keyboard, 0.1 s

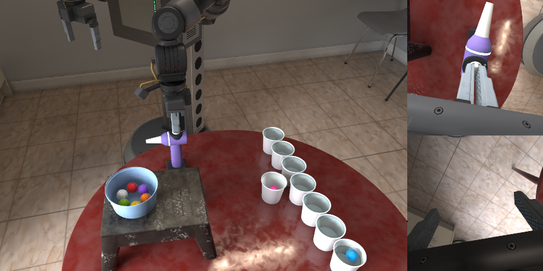R -381 435 990, 0 100 0, 85 0 -52, 110. L -79 573 725, 0 100 -1, -18 1 98, 5. Camera 734, 0 64 77, 100 0 0

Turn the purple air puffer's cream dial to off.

L> r3 z29
